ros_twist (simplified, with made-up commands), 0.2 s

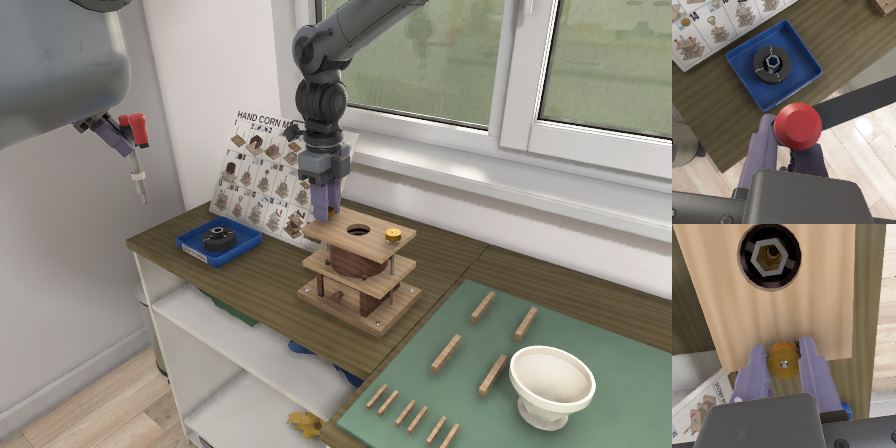R 452 -190 954, 0 0 -100, -95 30 0, 26. L 453 239 1043, 23 -52 -82, -91 -42 0, 15. Base. Camera -299 -462 1366, 83 28 -49, 30 -95 -3

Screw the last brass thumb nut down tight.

right_twist: {linear: {x: 0.000, y: 0.000, z: 0.000}, angular: {x: 0.00, y: 0.00, z: -2.09}}
right_gripper: {position: 0.000}
left_twist: {linear: {x: 0.000, y: 0.000, z: 0.000}, angular: {x: 0.00, y: 0.00, z: 0.00}}
left_gripper: {position: 0.000}
cmd_vel: {linear: {x: 0.000, y: 0.000}, angular: {z: 0.00}}
